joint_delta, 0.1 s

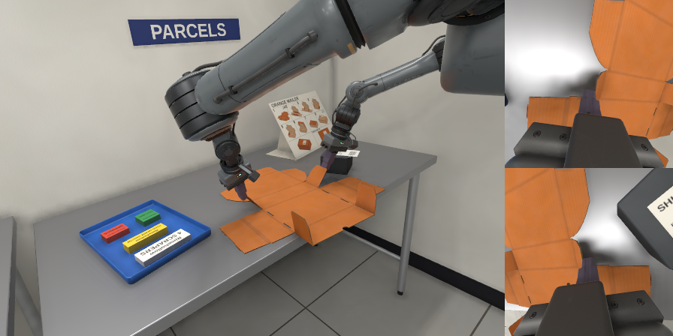R joints 66 31 -92 67 -48 -7 123, 607 -162 70, 24 27 -93, 0 -96 -28, 0. L joints 59 34 -78 66 -53 -11 112, 607 205 70, 24 -27 -93, 0 -96 28, 0. Torso joints 524. Base. Camera -153 585 490, 81 -46 -36, -52 -85 -9

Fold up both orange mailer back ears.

R505484478474477460491500 L507492477480493451486500 B500500500
